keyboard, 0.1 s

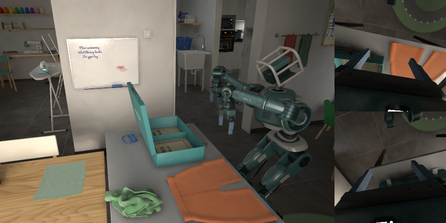R 332 548 1579, 0 100 0, 23 0 -97, 110. L 324 567 1215, 0 100 0, 23 0 -97, 110. Base. Camera 1550, 0 36 93, 100 0 0

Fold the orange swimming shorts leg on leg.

B 0 17 0.0
